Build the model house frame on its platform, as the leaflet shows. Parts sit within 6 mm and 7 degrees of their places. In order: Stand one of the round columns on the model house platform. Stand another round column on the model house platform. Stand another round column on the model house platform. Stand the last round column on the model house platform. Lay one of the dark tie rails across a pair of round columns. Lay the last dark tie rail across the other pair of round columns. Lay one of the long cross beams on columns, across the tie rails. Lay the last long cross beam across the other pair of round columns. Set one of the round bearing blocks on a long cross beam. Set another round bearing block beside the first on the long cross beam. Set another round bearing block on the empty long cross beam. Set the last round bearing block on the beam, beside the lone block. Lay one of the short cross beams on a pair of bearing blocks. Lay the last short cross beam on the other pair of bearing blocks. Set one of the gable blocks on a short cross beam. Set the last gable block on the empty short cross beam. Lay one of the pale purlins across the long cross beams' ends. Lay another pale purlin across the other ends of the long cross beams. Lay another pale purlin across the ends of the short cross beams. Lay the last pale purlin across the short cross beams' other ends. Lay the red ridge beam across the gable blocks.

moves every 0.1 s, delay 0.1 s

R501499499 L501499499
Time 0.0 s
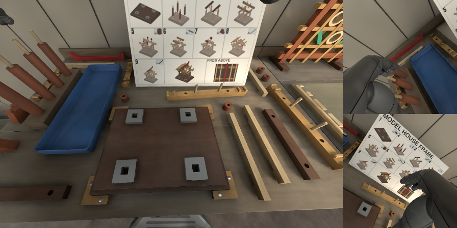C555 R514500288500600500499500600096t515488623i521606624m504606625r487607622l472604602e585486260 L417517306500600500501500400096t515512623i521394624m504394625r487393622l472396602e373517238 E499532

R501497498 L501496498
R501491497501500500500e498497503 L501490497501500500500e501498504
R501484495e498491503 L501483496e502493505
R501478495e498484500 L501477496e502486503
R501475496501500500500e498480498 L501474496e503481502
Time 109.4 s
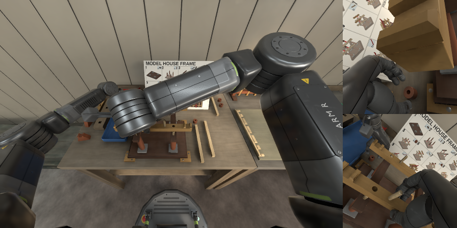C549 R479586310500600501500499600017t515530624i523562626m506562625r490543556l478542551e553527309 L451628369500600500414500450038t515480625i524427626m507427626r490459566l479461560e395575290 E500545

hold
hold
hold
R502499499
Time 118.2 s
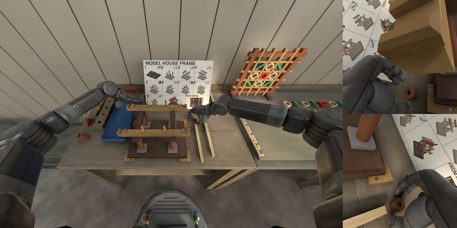C549 R536636356500600500429500571037t515521624i524573626m507573626r490540566l479539559e609564291 L450628368500600500414500450038t515480625i524427626m507427626r490459566l479461560e394575290 E500545

Rt500505500i500493500m500494500
Rt500504500i500493500m500494500
Rt500504500i500493500m500494500
Rt500505500i500492499m500494499
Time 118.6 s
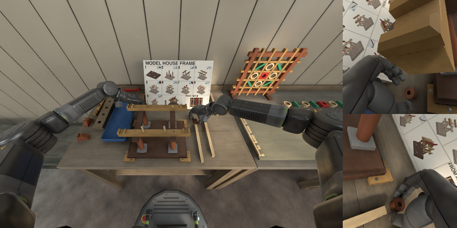C549 R536636356500600500429500571023t515527625i524565626m507565626r490540566l479539559e609564291 L450628368500600500414500450038t515480625i524427626m507427626r490459566l479461560e394575290 E500545

Rt499500500i499492499m500499499
Rt500503499i499497499m500498499
Rt500509498i499497499m499496499r500500498l500500499
R500499499t501512497i499497498m499495498r500500497l500500497
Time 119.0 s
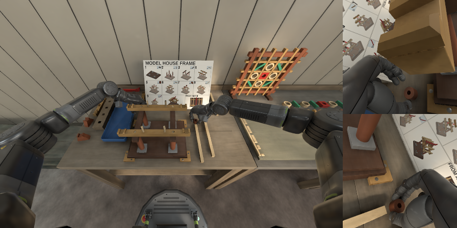C549 R536636356500600500429500571020t515526625i524560626m507562625r490540566l479539559e609564291 L450628368500600500414500450038t515480625i524427626m507427626r490459566l479461560e394575290 E500545

R500490499t501510498
R499480500i499496498r500500497l501500497
R493465502i499495499r500500497
R486456503t501510497l501501498e495481507
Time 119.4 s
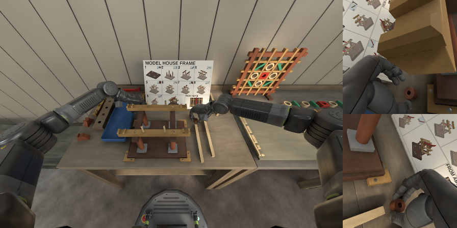C549 R536633356501600500430500571018t515528625i524560625m506562625r490540563l479539556e610562290 L450628368500600500414500450038t515480625i524427626m507427626r490459566l479461560e394575289 E500545

R479447504r500500497l500500498e491475510
R477445504500502500500e489474511
R475443504500506500500r500501497l500500498e488474511
R475444502500511500500e485474512
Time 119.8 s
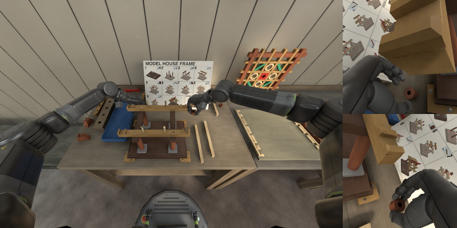C549 R529615358500600500430500571018t515528624i524560626m506562625r490540559l479540554e607554293 L450628369500600500414500450038t515480625i524427626m507427626r490459566l479461560e394575290 E500545

R474443500500515500500e482471512 L500498499
R472444497500518500500t500509498r499501498l500501499e479470512
R469447492500519500500e475467512
R467451486500519500500
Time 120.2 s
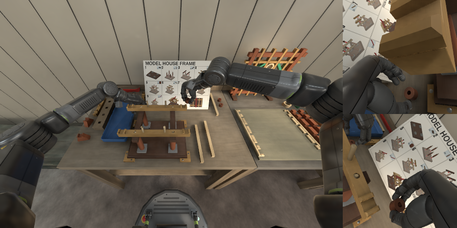C549 R519593359500600500444500583018t515528624i524560626m506562625r490541557l479540552e601543298 L450628368500600500414500450038t515480625i524427626m507427626r490459566l479461560e394575289 E500545

R463457480500518500500r500502499l500501499
R459465476500516501500
R458479474500512501500
R462492476500508500500
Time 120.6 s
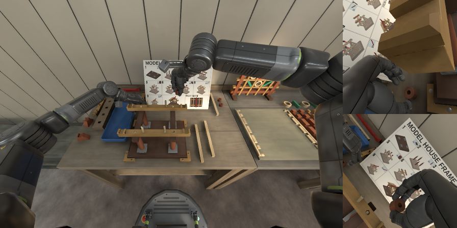C549 R505576352500600500466500594018t515528624i524560626m506562625r490543556l478542551e589531302 L450628368500600500414500450038t515480625i524427626m507427626r490459566l479461560e394575289 E500545

R474506483499505500500e474493507
R488511491e488500504
R498509496
R501504498
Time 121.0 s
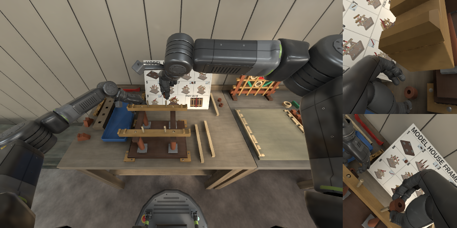C549 R494577345500600500474500597018t515528624i524560626m506562625r490543556l478542551e579528305 L450628368500600500414500450038t515480625i524427626m507427626r490459566l479461560e394575290 E500545

hold
hold
hold
hold
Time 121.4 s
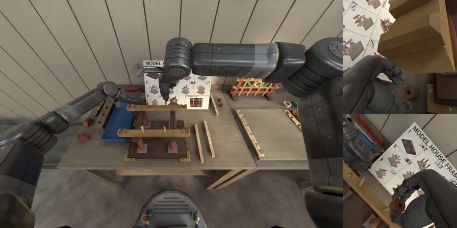C549 R493578345500600499474501596018t515528624i524560626m506562625r490543556l478542551e579528306 L450628368500600500414500450038t515480625i524427626m507427626r490459566l479461560e394575290 E500545

hold
R503499499
hold
hold
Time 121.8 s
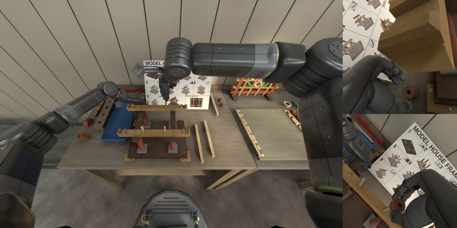C549 R494578345500600499474501596018t515528624i524560626m506562625r490543556l478542551e579529306 L450628368500600500414500450038t515480625i524427626m507427626r490459566l479461560e394575289 E500545

hold
R498502498503500498500
R496504497504500497500
R497504497
R500502498
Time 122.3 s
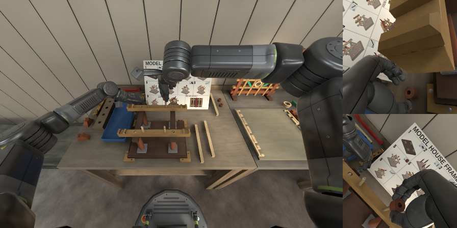C549 R493579345502600502474498596018t515528624i524560626m506562625r490543556l478542551e577528306 L450628368500600500414500450038t515480625i524427626m507427626r490459566l479461560e394575289 E500545

R501504499
R501505499
R501506499
R501505499501500500500
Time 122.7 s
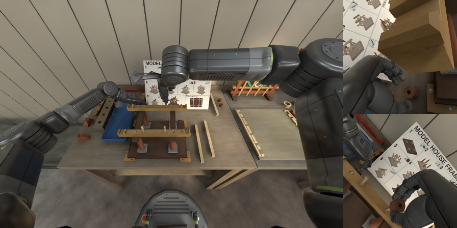C549 R493581345502600503474498596018t515528624i524560626m506562625r490543556l478542551e577529306 L450628368500600500414500450038t515480625i524427626m507427626r490459566l479461560e394575290 E500545

hold
hold
hold
R502506500497500502500
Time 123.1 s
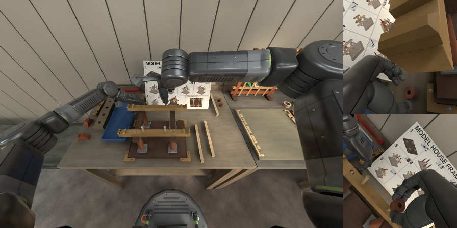C549 R493582345502600504474497596018t515528624i524560626m506562625r490543556l478542551e577530307 L450628369500600500414500450038t515480625i524427626m507427626r490459566l479461560e394575290 E500545

R503511500495500504500m501497500
R503513500
R502511500t500509498m500495499
R501509499t500501500r500500501l500500501
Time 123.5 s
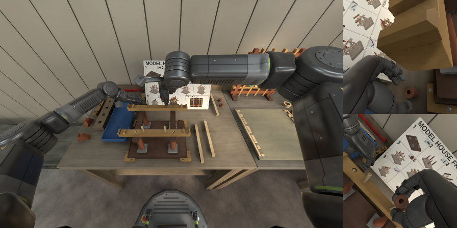C549 R493586345499600499474501596009t515534623i523556625m507559625r490543556l478542551e579533307 L450628368500600500414500450038t515480625i524427626m507427626r490459566l479461560e394575290 E500545

R501509498t500500501i500499500m500498499r500499501
R501507499t500501500r500499501
R501506499t501503500i500498500m500498500
Rt501504499i500497499m500497499
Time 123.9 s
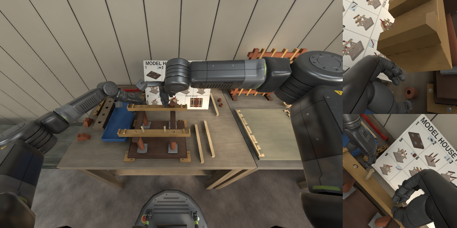C549 R493589345499600499474500596005t515536623i523555625m506557624r490542557l478542552e579535307 L450628368500600500414500450038t515480625i524427626m507427626r490459566l479461560e394575290 E500545

Rr500501499
Rt500503499i500497499m500497499l501500499
hold
Rt499500500i500500501m499499500l501500500
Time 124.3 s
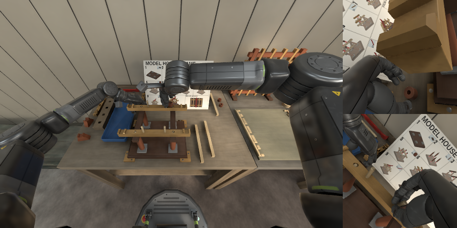C549 R493591345499600499474500596000t516538623i523551624m507556624r490543556l478542551e579536307 L450628368500600500414500450038t515480625i524427626m507427626r490459566l479461560e394575289 E500545

Rm500499500
Rt500501500i500501500m500500499l500500501
Rt500499500i500501499m501501500
Ri500502499m500502500
Rt500497500i500503500m500503500
Rt500497500i500504500m500503500
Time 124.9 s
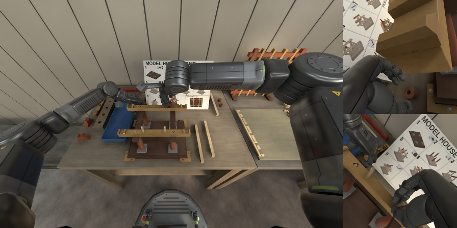C549 R493590345499600499474500596004t516536623i523553623m507557624r490543556l478542552e579536307 L450628368500600500414500450038t515480625i524427626m507427626r490459566l479461560e394575289 E500545

Rt500490500i501512501m500510500r500498503l500499501
Rt500486501i501517502m500514501r500499503l501497503
Ri500515501r500498506l501498504
Rr500500504l501498504
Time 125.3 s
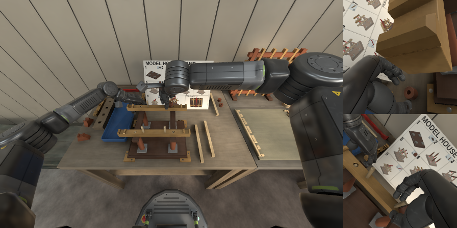C549 R493590345499600499474500596028t516525624i524567625m507569625r490542559l479540554e579536307 L450628368500600500414500450038t515480625i524427626m507427626r490459566l479461560e394575289 E500545

Ri500503500r500499503
Rr500500502l500500502
Rr500500502l500500502
Rt500499500r500500502
R501495499r500500502l500500502
R501487499e500490498
